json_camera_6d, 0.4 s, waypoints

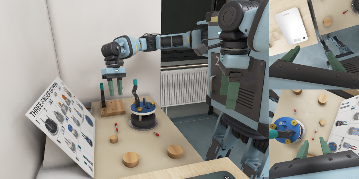R -87 18 838, 12 99 2, -72 10 -68, 38. L 258 21 488, 3 94 33, 30 -32 90, 94. Base. Camera 473, -4 -94 -33
{"right": {"position": [-0.087, 0.018, 0.838], "rotation": [0.679, -0.063, -0.731, -0.725, 0.100, -0.682], "gripper": 0.038}, "left": {"position": [0.258, 0.021, 0.488], "rotation": [-0.953, -0.068, 0.296, 0.302, -0.323, 0.897], "gripper": 0.094}, "base": [0.000, 0.000, 0.000]}

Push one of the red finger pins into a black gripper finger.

{"right": {"position": [-0.103, 0.105, 0.894], "rotation": [0.225, -0.164, -0.960, -0.966, 0.091, -0.242], "gripper": 0.038}, "left": {"position": [0.258, 0.022, 0.488], "rotation": [-0.953, -0.067, 0.296, 0.302, -0.324, 0.897], "gripper": 0.094}, "base": [0.000, 0.000, 0.000]}
